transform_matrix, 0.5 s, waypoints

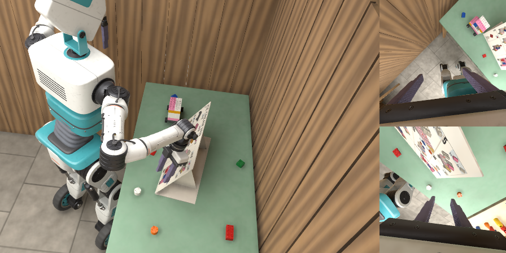R 49 -498 962, -28 11 -95, -34 -94 -1, 50. L 273 137 1195, 0 0 -100, 0 -100 0, 128. Base. Camera -621 -1004 2182, 58 36 -74, 62 -78 11
right matrix: 0.899 -0.338 -0.279 0.049 -0.319 -0.941 0.113 -0.498 -0.300 -0.012 -0.954 0.962; gripper: 0.050
left matrix: 1.000 0.001 0.000 0.273 0.001 -1.000 -0.003 0.137 0.000 0.003 -1.000 1.195; gripper: 0.128
base: 0.000 0.000 0.000

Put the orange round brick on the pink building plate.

right matrix: 0.531 -0.821 -0.211 -0.034 -0.763 -0.571 0.303 -0.548 -0.369 0.000 -0.929 0.864
left matrix: 1.000 0.001 0.000 0.272 0.001 -1.000 -0.002 0.137 0.000 0.002 -1.000 1.195
